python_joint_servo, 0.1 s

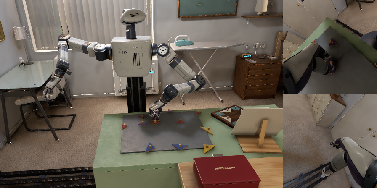R joints 67 119 -84 135 -130 55 -106, 320 -519 1021, 0 0 -100, 77 -64 0, 96, tips 15 -12 123, 21 106 124, 4 106 125, -13 107 122, -28 104 102. L joints 16 47 -32 118 77 -76 -51, 378 160 883, 0 0 -100, 4 100 0, 2, tips 15 -33 124, 16 -58 125, 6 -43 74, -10 -40 66, -21 -39 59. Torso joints 756. Base. Camera 1745 164 1684, -91 -6 -42, -4 100 -4
right.servo_j([1.162, 2.085, -1.469, 2.354, -2.266, 0.962, -1.856])
right.gripper.move(0.096)
right.move_thumb(0.015, -0.012, 0.123)
right.move_index(0.021, 0.106, 0.124)
right.move_middle(0.004, 0.106, 0.125)
right.move_ring(-0.013, 0.107, 0.122)
right.move_little(-0.028, 0.104, 0.102)
left.servo_j([0.278, 0.818, -0.555, 2.059, 1.352, -1.335, -0.887])
left.gripper.move(0.002)
left.move_thumb(0.015, -0.033, 0.124)
left.move_index(0.016, -0.058, 0.125)
left.move_middle(0.006, -0.043, 0.074)
left.move_ring(-0.010, -0.040, 0.066)
left.move_little(-0.021, -0.039, 0.059)
torso.move(0.756)
base.move(0.000, 0.000, 0.000)

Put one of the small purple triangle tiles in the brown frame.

left.servo_j([0.292, 0.824, -0.548, 2.076, 1.363, -1.350, -0.866])
left.gripper.move(0.000)
left.move_thumb(0.015, -0.038, 0.123)
left.move_index(0.016, -0.055, 0.125)
left.move_middle(0.006, -0.043, 0.071)
left.move_ring(-0.010, -0.040, 0.064)
left.move_little(-0.021, -0.040, 0.058)
